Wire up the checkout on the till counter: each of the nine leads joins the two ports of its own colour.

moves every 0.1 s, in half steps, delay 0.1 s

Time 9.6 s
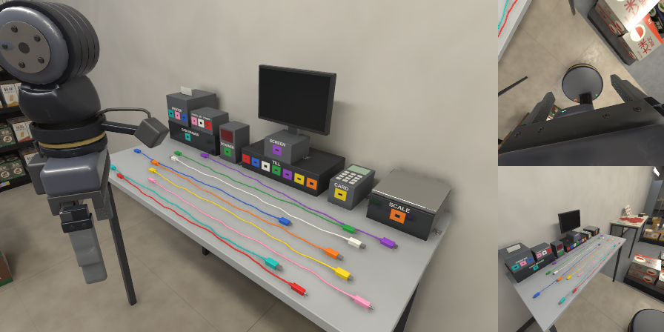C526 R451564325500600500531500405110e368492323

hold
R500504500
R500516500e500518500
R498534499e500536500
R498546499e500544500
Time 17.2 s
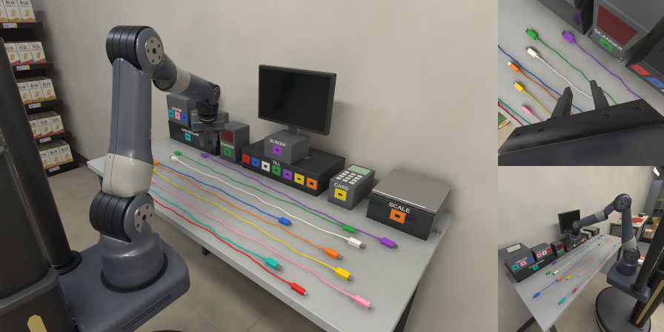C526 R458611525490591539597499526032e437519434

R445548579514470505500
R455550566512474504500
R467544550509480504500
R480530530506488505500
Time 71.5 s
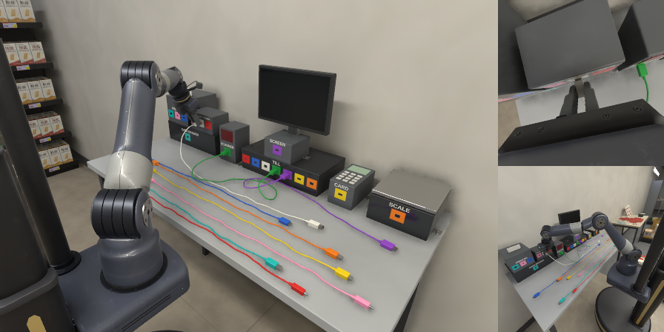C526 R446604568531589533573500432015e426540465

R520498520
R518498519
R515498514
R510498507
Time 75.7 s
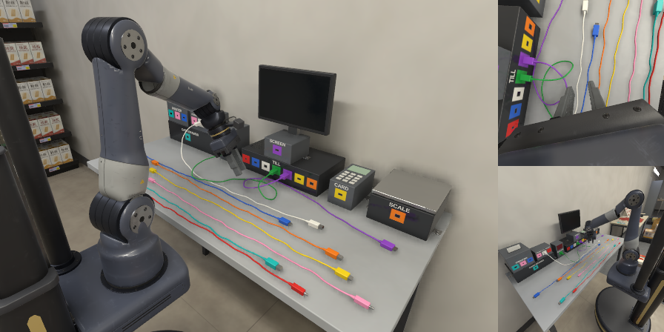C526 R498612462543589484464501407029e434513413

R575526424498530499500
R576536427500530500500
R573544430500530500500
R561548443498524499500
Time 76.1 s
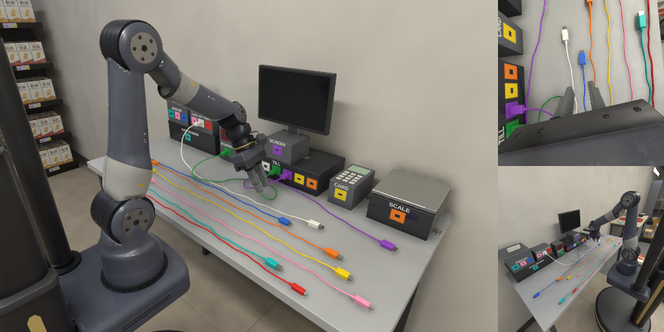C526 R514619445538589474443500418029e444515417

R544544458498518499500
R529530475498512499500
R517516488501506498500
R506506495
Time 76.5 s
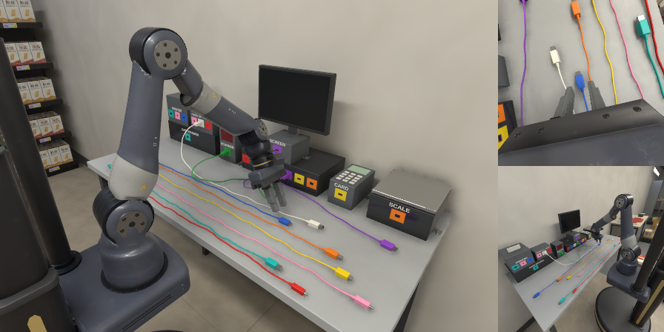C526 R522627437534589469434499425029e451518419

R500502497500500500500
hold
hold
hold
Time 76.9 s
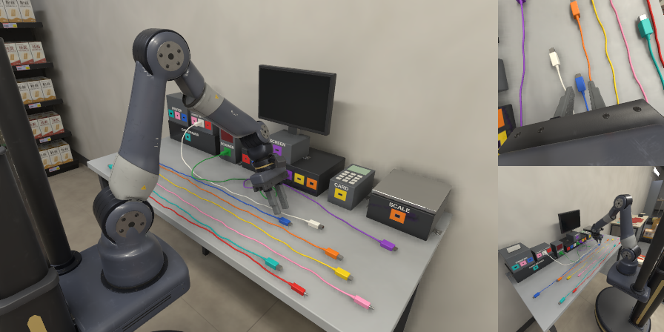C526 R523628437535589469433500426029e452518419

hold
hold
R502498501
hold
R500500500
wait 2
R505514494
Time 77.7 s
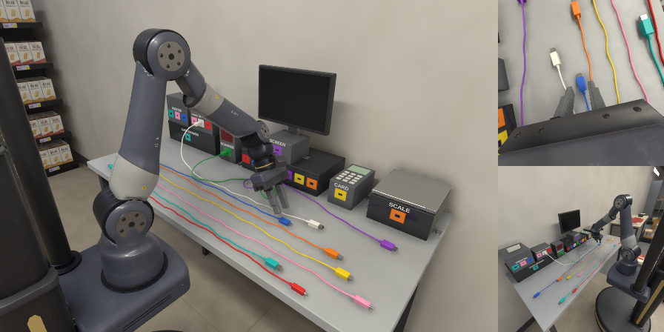C526 R523628437535589469433500426029e452518420

R510528490
R509530492
R506526495
R504524495498500499500
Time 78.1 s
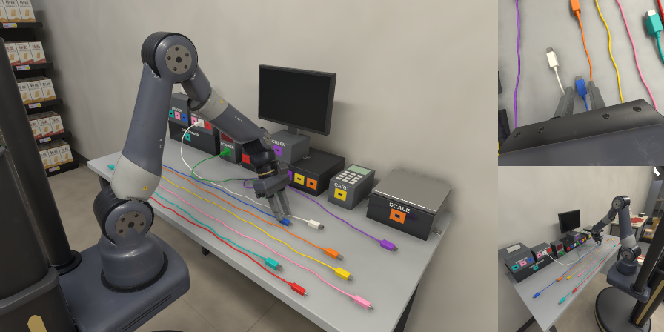C526 R525634435534589469433500426029e457520422

R501520498
R500510500
hold
R500506500502500501471
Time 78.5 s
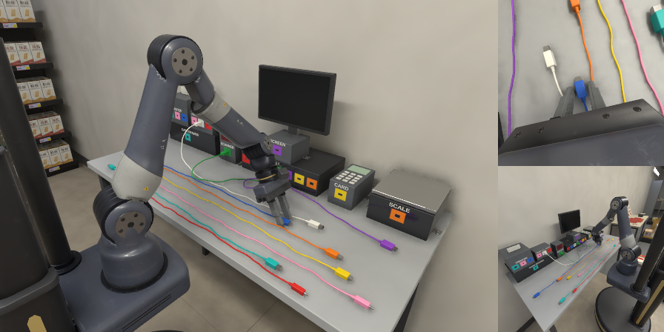C526 R525636435535588468433499426029e459521423

hold
hold
hold
hold
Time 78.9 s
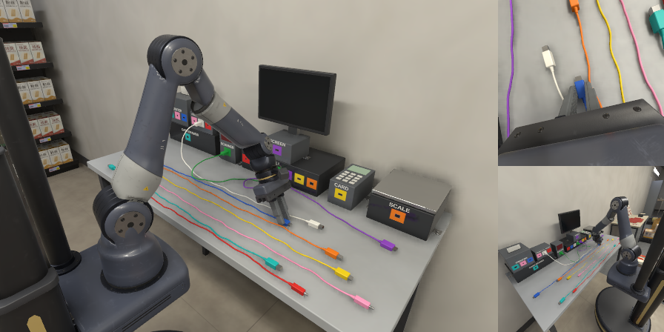C526 R525636435534588468433499426017e459521423

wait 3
R503492502501498498500
R500476503501494498500
R482448504501486498500
R458428506501478498500
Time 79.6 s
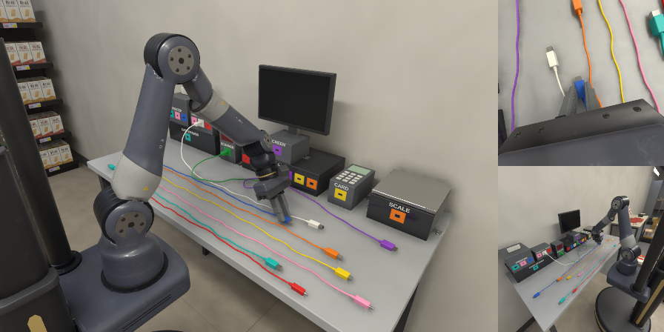C526 R524630436537588470437500422017e453519420

R427440510500470500500
R405462513499466502500
R395476515500464503500
R394482517502464501500
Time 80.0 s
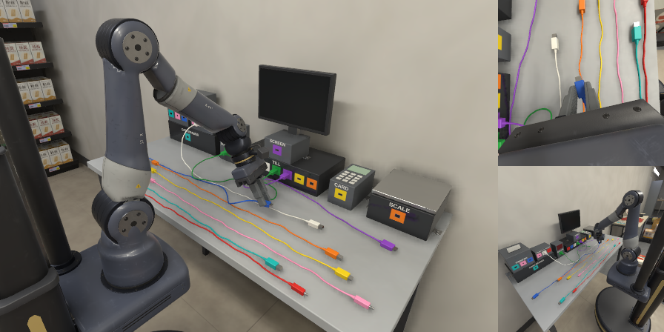C526 R508621438542588478455500411017e438513411

R395482525502462501500
R401482538500456503500
R418480558499452502500
R439478579500448500500
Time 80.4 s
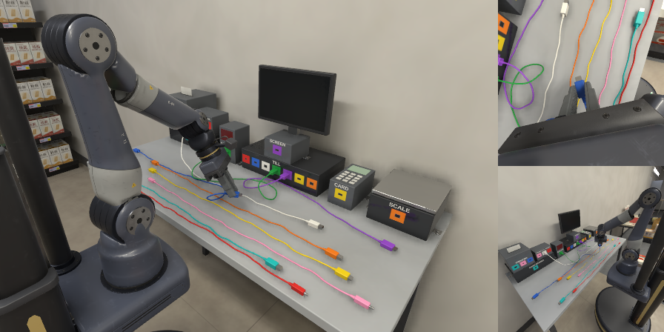C526 R486617446547588493485500401017e423512397

R472480599500446503500
R506482608500450503500
R531484611502454501500
R543486608502460501500
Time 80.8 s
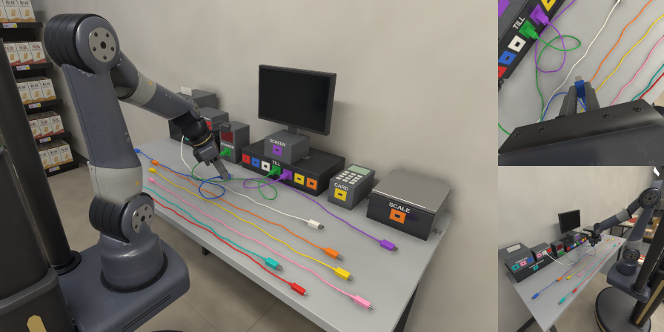C526 R483612470545588512527499404017e426512401

R549488608502462501500
R548490605501462498500
R545490605501460498500
R541492602503460500500
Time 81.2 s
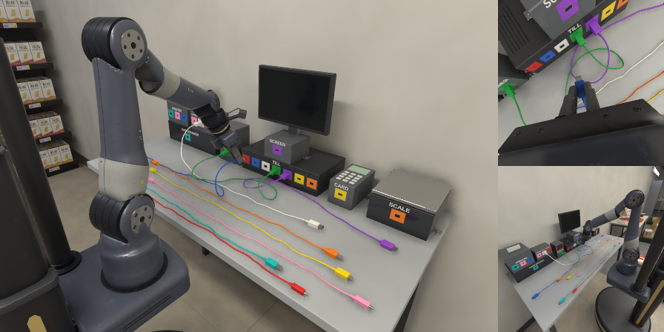C526 R492610491540589523551499414017e432513413

R535496590503464500500
R527498573500470500500
R516498548500480500500
R509498524503490500500
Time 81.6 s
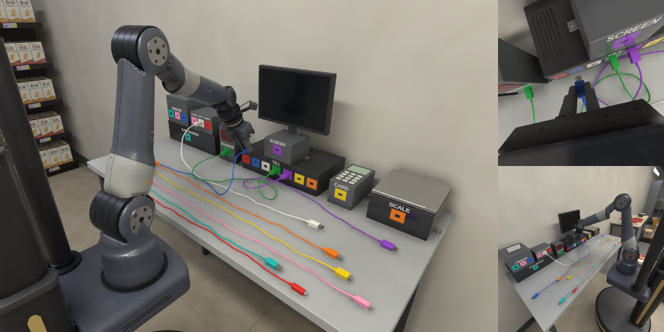C526 R500609510533589533572499430017e441517427

R502498507503496500500
R500498500
hold
hold
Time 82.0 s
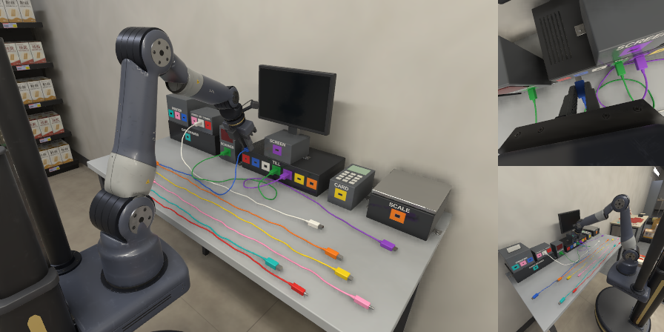C526 R500609511532588535573500432017e442518428

hold
hold
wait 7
R500518497
R500540497
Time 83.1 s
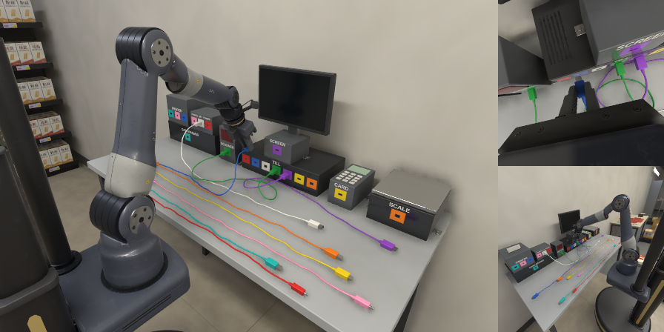C526 R500609511532588534573500432017e442518428

R501558498
R501566498500498500500
R503556500
R504536501
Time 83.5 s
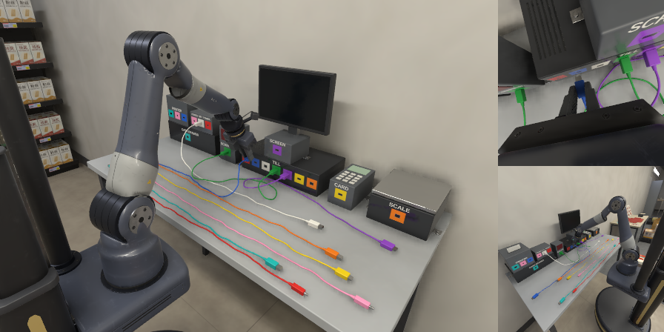C526 R500621511532588534573500432017e445520433

R508516506
R512506511
R512500511
R510498510
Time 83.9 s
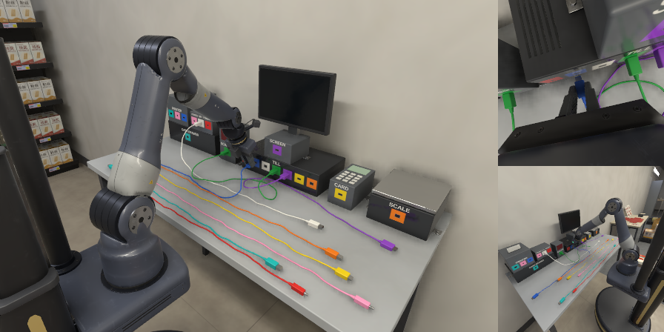C526 R502626513532588535574500432017e448523437

R512498511
R517500518500500500500
R523500523
R526500525
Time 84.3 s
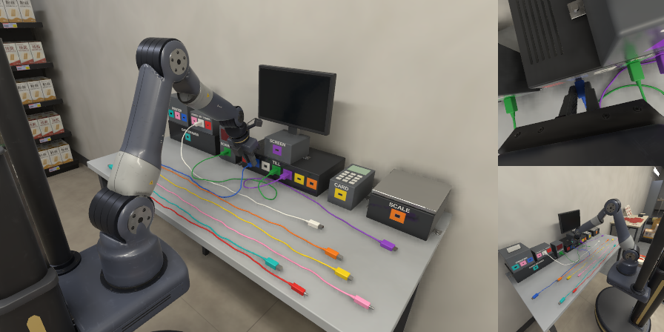C526 R503626515531589533574500432017e449524438

R521500521
R520500520
R516500515
R511500509
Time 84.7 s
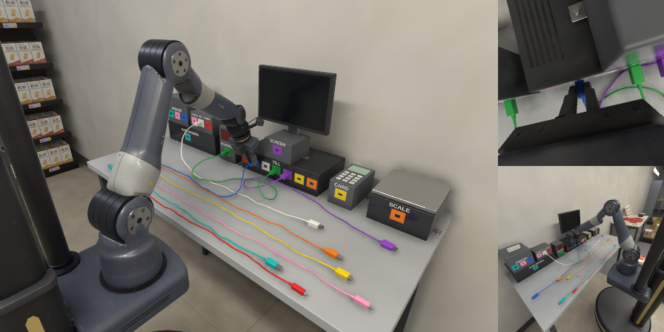C526 R504626515530590532574500432017e450525439

R504500501
R498500496
hold
R499498494
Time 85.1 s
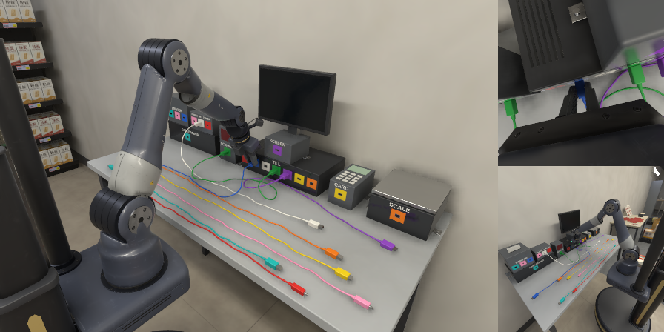C526 R504626515531589534574500432017e449524438

hold
hold
R500498497500500500510
R501498498500500500511
hold
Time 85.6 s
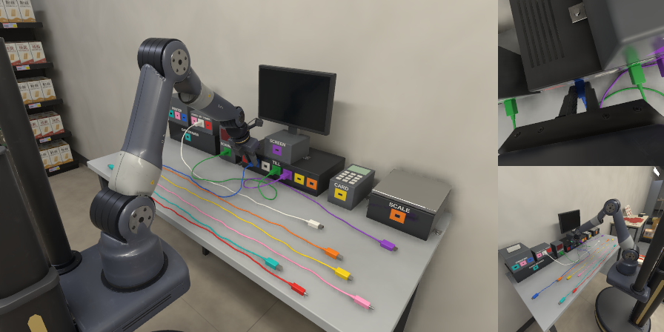C526 R504626515532588535574500433017e449524438

hold
hold
hold
hold
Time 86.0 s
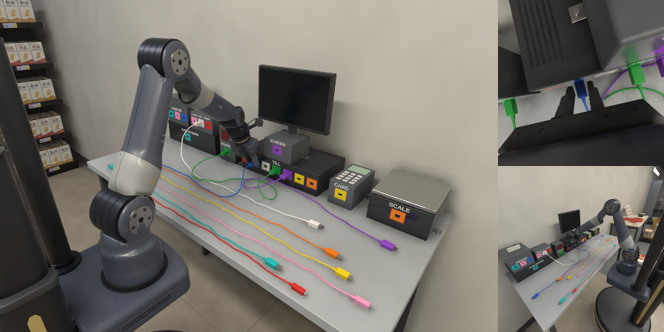C526 R504626515532588535574500433028e449524438

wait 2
R498494496
R489476484500502500500
R481456468500504500500
R482444441500512500500
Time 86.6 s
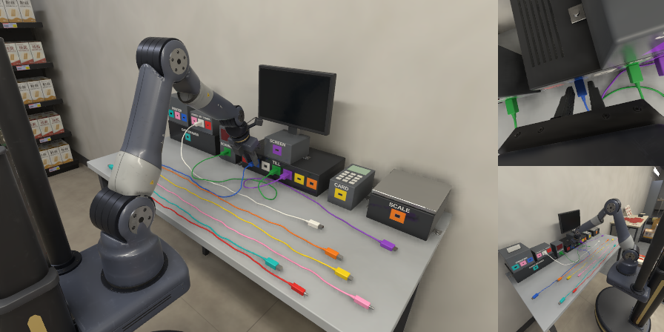C526 R503624514532588534573500432028e448522436

R493448417500524500500
R512464399500536500500
R529482389499546502500
R544494390497550500500
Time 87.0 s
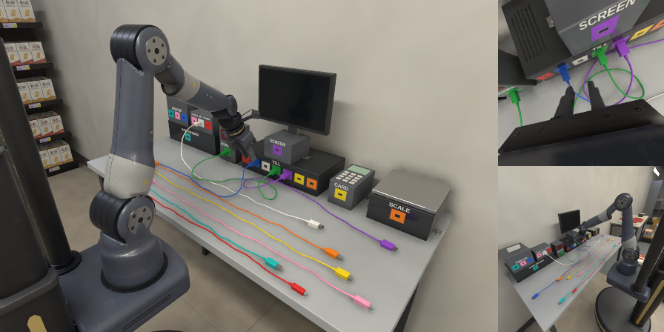C526 R502614498537588529561500421028e440516422

R554498393498554499500
R564502396500556500500
R570506402500556500500
R570508405498556499500
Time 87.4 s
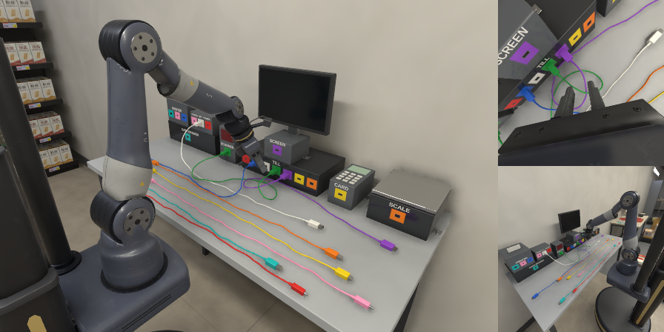C526 R513613474545588512526501403028e439514415

R571506403498556499500
R572508402498556499500
R572512406498556499500
R571524413498554499500
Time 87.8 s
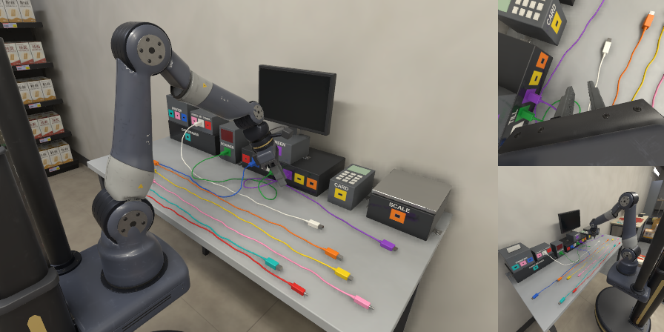C526 R528614453546588493484500401028e445515415

R568538421500548500500
R560546435500540500500
R546544452498530499500
R529532472498520499500
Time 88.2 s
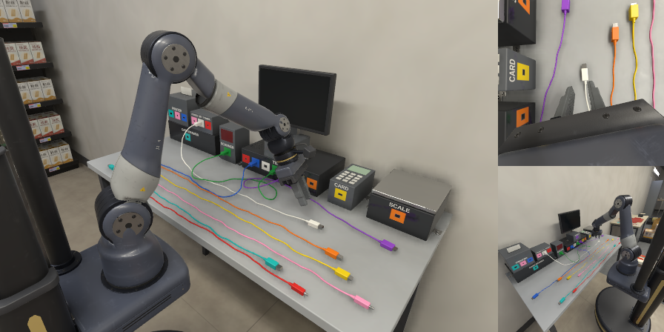C526 R542622436541589477450500413028e458520418

R514518485500510500500
R505506494500504500500
hold
hold
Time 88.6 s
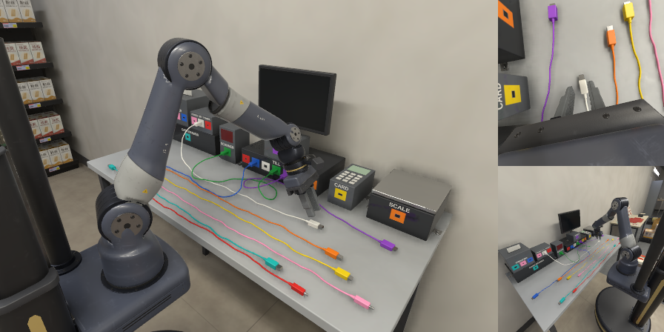C526 R546627432538588473442500419028e464523419

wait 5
R500500500
hold
hold
hold
R498514499500506500500
R500530497500510500500
R500534497500510500500
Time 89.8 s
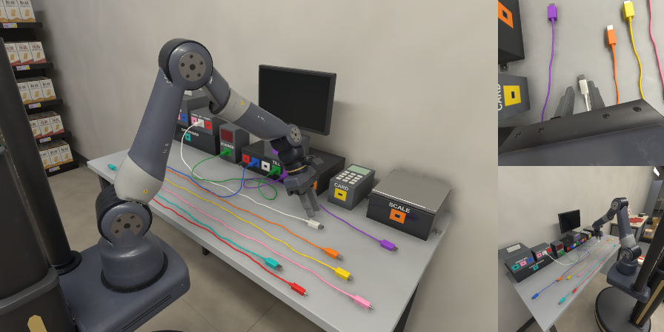C526 R546628432538588472440500420028e465523420

R500528497
R500524497501502498500
R501520496
R500510497
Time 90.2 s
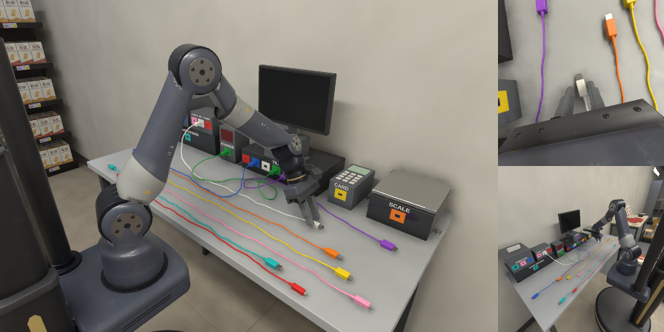C526 R546635432537588470437500422028e469526422

hold
hold
R500500500500500500472
hold
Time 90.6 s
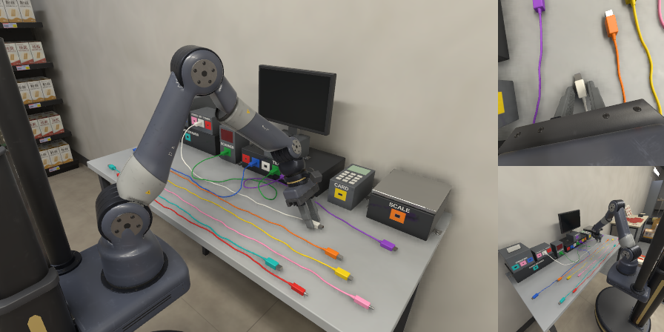C526 R546636432537588470437500423026e470527422

hold
hold
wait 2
R498494499
R497486498
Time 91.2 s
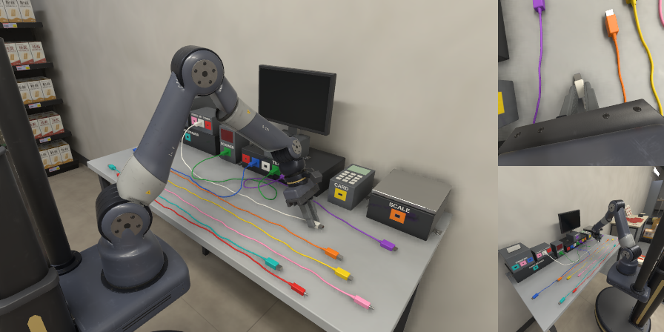C526 R547636432537588470437500423015e470527422

R492462494500494500500
R484438488500486500500
R455440470500482500500
R427460454500480500500
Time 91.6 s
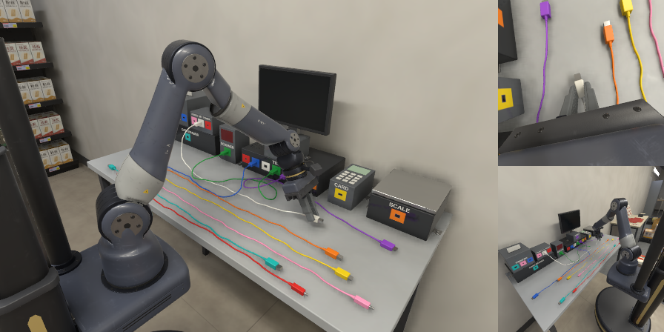C526 R545628431538588472441500419015e464523419

R413478446500478500500
R410490444499478502500
R407494444499478502500
R405494450500478500500
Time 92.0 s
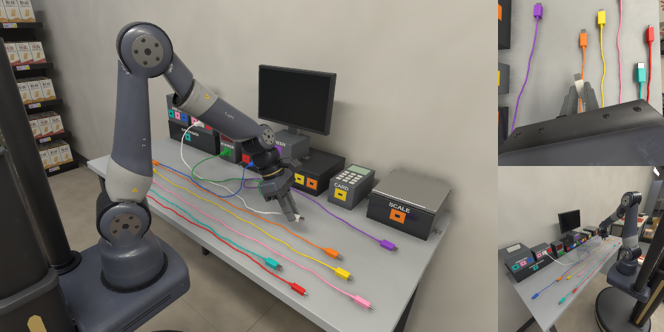C526 R527623419542588479455500411015e444514408

R402492463500476500500
R400492479499474502500
R398490502499474502500
R402490523502474501500
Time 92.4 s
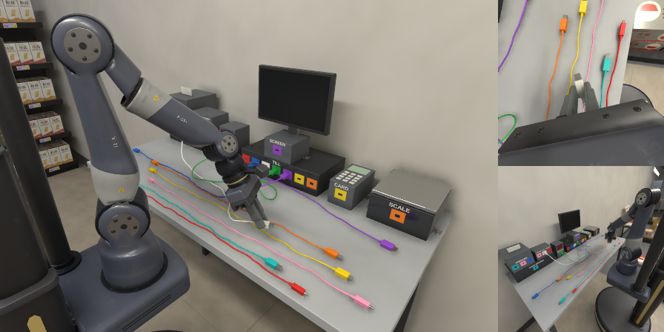C526 R505621412546588487473500404015e421512398

R409490544502474501500
R413490562500474503500
R421490578500474503500
R430490588500474503500
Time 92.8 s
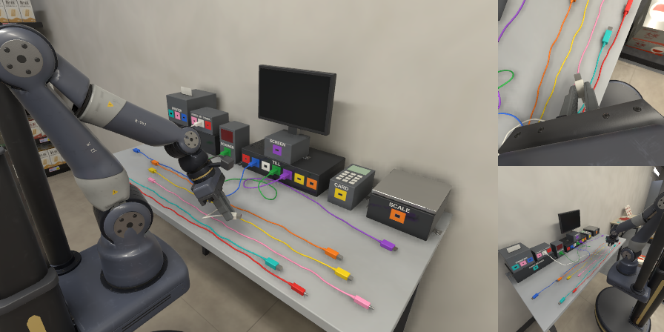C526 R484619420548588496492500400015e403516383

R448486598499472502500
R467484609502470501500
R493484611502470501500
R515484609502470501500
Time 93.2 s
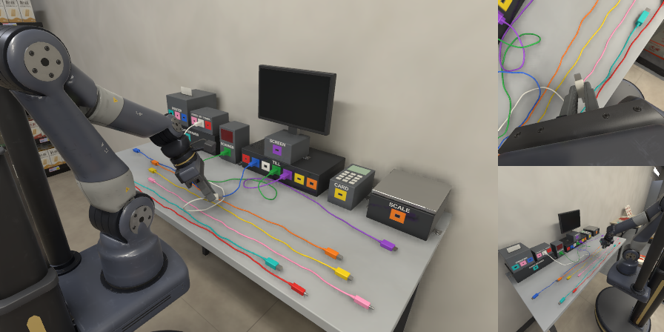C526 R473616441547588506513500401015e413515377

R538486602502472501500
R551486594500474500500
R560486589500476500500
R565486590503476500500
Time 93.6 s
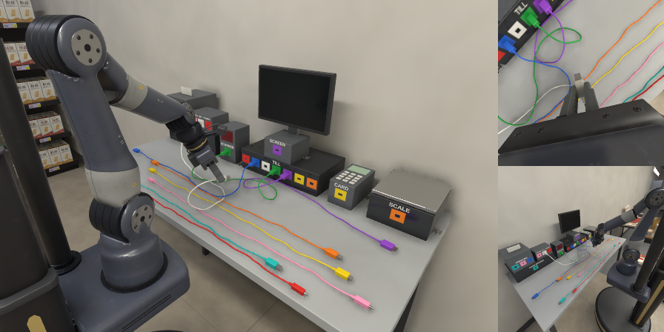C526 R479613463544588515534499406015e421512393

R569486588503476500500
R567486587501476498500
R566490588501472498500
R566492588501468498500
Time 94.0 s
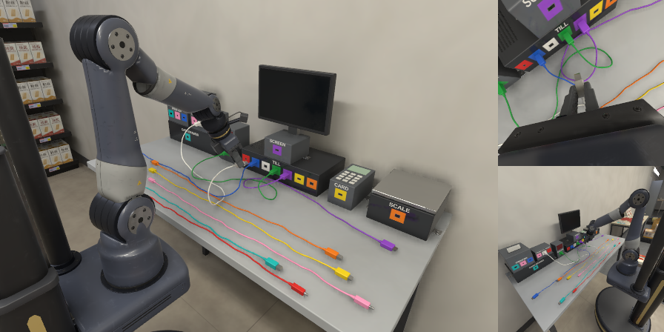C526 R496610484540588524553500415015e434513413

R559494578500468500500
R544496561500472500500
R527496541501480498500
R514498521501488498500
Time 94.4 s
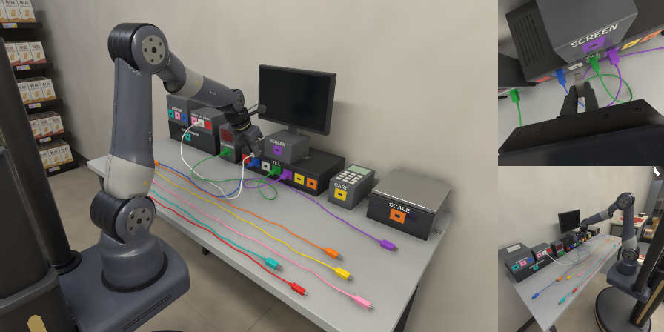C526 R507609500533589532570500429015e443517423

hold
hold
hold
hold
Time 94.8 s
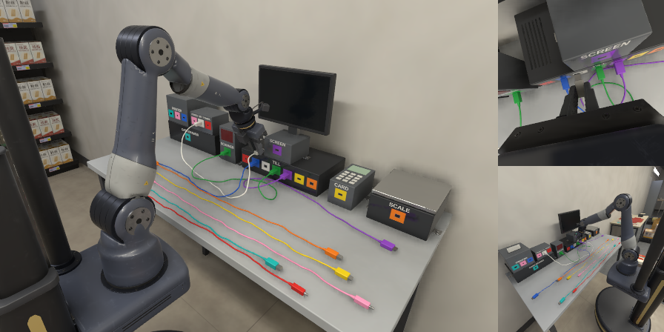C526 R508609502533588534573499431015e443517424

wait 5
R501520498502500501500
R501542498
R500560497502498501500
R500566497500498500500
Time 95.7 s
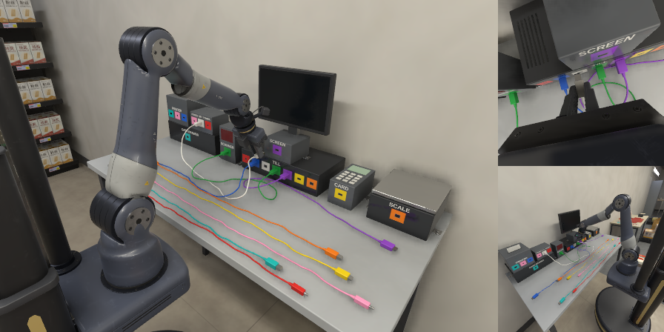C526 R509614502532588534573500431015e445518425

R501558498
R503540502
R508520506
R510506510
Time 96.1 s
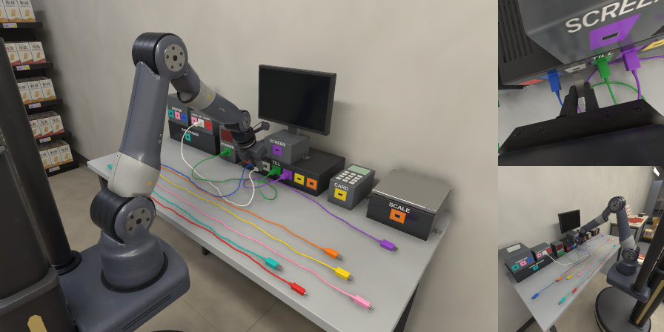C526 R509626502532588535573500432015e449521431

R512500511
R510500510
R510498510
R513498513
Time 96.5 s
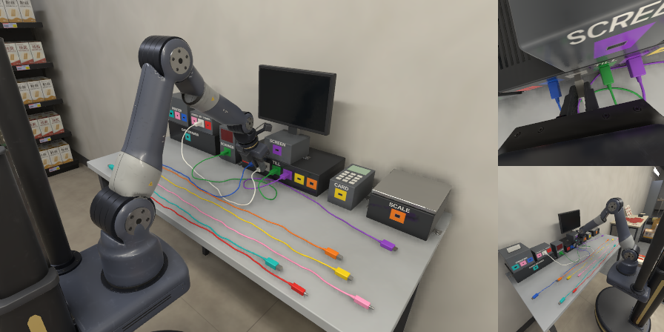C526 R511627505532588535573500432015e452522434

R515500517
R517500518
R523500523
R525500524
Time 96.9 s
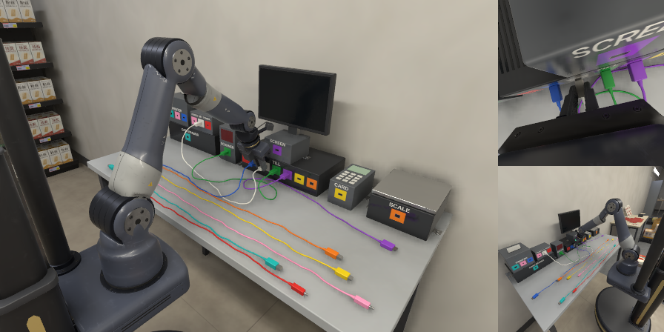C526 R513627506531589534573500432015e453523435

R521500521504500498500
hold
R515500517
R512500511
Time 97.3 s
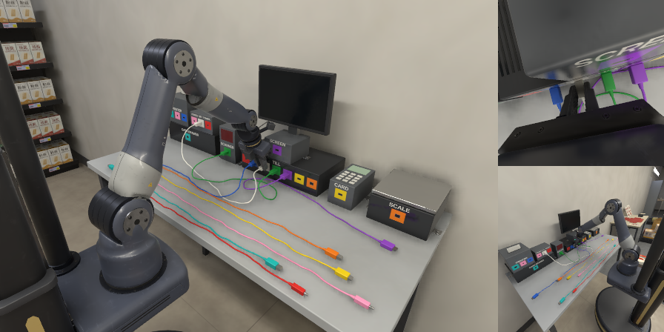C526 R513627507530590533574500432015e453524436

R505500504
R500500497
R498498496
hold
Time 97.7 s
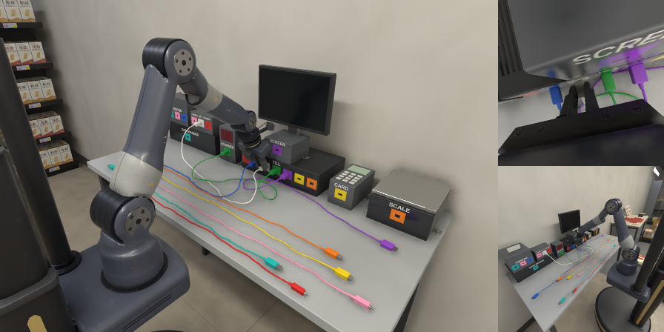C526 R513627507531589534574500432015e453523435

hold
R501498498500500500510
R500498500500500500511
R500498500
